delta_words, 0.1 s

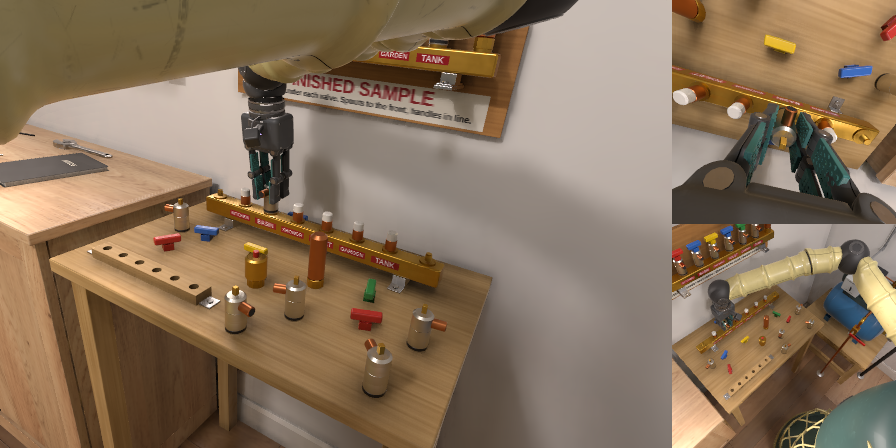R -102 267 748, 6 99 11, -88 0 48, 26. Camera 1131, 4 40 91, 100 -9 0

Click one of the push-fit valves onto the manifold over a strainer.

R left 1 up 2 tipaway 0 open 14
